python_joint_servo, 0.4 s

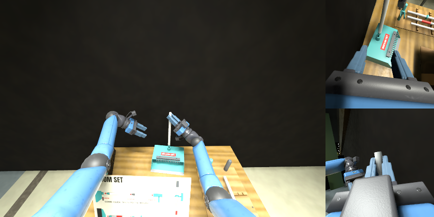R joints -1 34 56 125 -60 -109, 742 -45 390, 49 72 49, 83 -56 0, 15. L joints 8 55 40 52 -95 92, 726 126 268, 7 -78 -62, -100 -9 1, 56. Torso joints 488. Base. Head 0 34. Camera 119 0 877, 82 0 -57, 0 -100 0
right.servo_j([-0.019, 0.596, 0.975, 2.179, -1.041, -1.904])
right.gripper.move(0.015)
left.servo_j([0.134, 0.952, 0.704, 0.910, -1.664, 1.614])
left.gripper.move(0.056)
torso.move(0.488)
base.move(0.000, 0.000, 0.000)
head.move(0.002, 0.601)

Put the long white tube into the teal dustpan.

right.servo_j([-0.019, 0.559, 1.040, 2.166, -1.026, -1.879])
right.gripper.move(0.000)
left.servo_j([0.136, 0.897, 0.816, 0.915, -1.699, 1.656])
base.move(0.010, 0.000, 0.000)
head.move(0.005, 0.602)
